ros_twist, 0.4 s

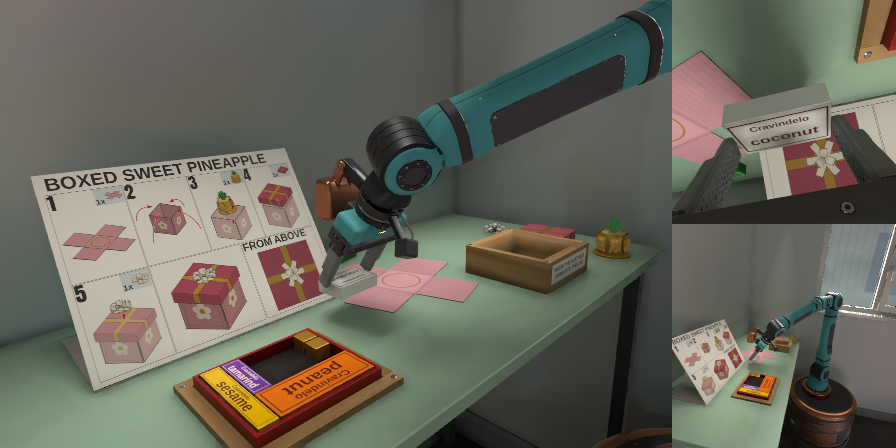R 499 440 80, 53 5 -85, -9 100 0, 82. Camera -58 865 335, 78 -57 -24, -60 -80 -5

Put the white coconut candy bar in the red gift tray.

twist: {linear: {x: -0.092, y: 0.253, z: -0.006}, angular: {x: 0.02, y: -0.02, z: -0.04}}
gripper: {position: 0.079}
